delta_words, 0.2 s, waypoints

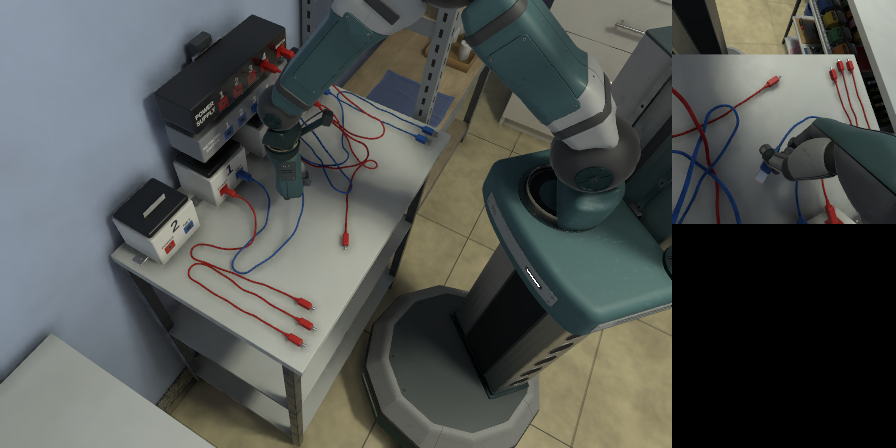R -56 778 641, -6 80 60, 7 60 -79, 0, tips 49 53 114, 20 45 119, 5 40 64. Base. Camera 841, 4 82 56, 100 -5 0

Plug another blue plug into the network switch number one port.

R up 2 tipaway 0t487501503i501499499m500500500 B500500500
